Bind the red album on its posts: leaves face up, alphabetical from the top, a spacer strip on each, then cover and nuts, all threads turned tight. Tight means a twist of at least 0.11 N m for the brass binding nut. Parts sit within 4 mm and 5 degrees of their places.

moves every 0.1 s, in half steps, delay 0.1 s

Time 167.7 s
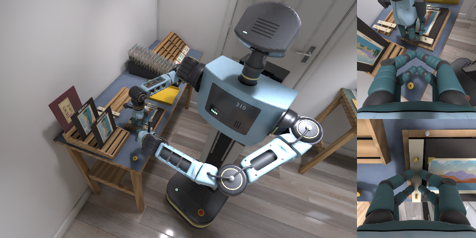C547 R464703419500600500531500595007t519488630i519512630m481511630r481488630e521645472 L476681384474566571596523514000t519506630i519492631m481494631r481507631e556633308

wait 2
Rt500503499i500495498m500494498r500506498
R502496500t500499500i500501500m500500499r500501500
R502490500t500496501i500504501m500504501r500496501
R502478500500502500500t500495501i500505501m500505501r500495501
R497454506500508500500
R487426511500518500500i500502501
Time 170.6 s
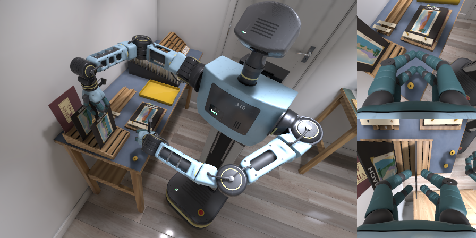C547 R425655394505600499595495468016t519484631i519516631m481516631r481484631e468604456 L476681384474566571596523514000t519506630i519493630m481494630r481507631e557633308

R504508498t500502499i500496499m500497499r500503499
R504516498t500508497i500487495m500487495r500513495 Li500503499
R504526498t500503499i500494498m500495498r500505498
R504532498t500509497i500486494m500486494r500514494
R504530498t500499501i500501501m500501501r500499501 Lm500504499
R504524500t500505499i500493498m500493498r500507498
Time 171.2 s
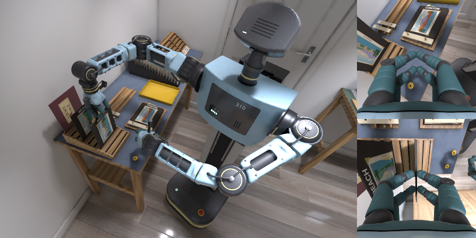C547 R425659393505600498595495468002t519489629i519507628m481508628r481492628e468605456 L476681384474566571596523514000t519506630i519493630m481494630r481507631e557633308

Rt500494503i500510505m500510505r500491505
R502516502i500512505m500511505r500490505
Rt500493503i500513505m500513505r500489505
Rt500498501i500506502m500506502r500495502
Ri500500499m500500499r500500499
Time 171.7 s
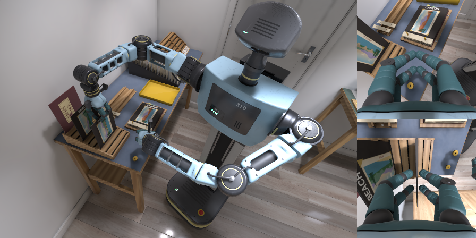C547 R425662393505600498595495468013t519485631i519515632m481515632r481485632e468605456 L476681384474566571596522514000t519506630i519493630m481494630r481507631e556633308

Rr500502499
Rt500501499i500497499m500497499
hold
R504498500i500499500m500499500r500501500
R504498500
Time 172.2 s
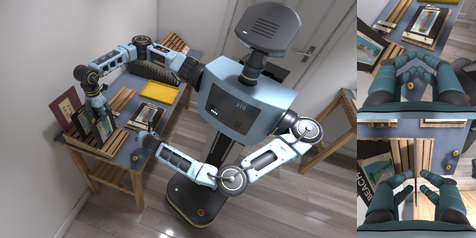C547 R425662393505600498595495468012t519486631i519514631m481514631r481485631e468605456 L476681384474566571596523514000t519506630i519493630m481494631r481507631e557633308

hold
hold
Rt500504500i500495500m500495500r500505500
hold
Rt500504500i500495500r500505500
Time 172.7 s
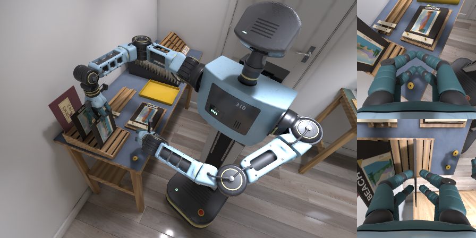C547 R425662393505600498595495468009t519487631i519512631m481512631r481487631e468605456 L476681384474566571596523514000t519506630i519493630m481494631r481507631e557633308

Rt500504500i500495500m500495500r500505500
Rt500504500i500495500m500495500r500505500
Rt500504500i500499500m500495500r500501500
Rt500505498i500491496m500491496r500510496
Rt500516491i500474484m500474484r500527484
Rt500526482i500461469m500462469r500539468
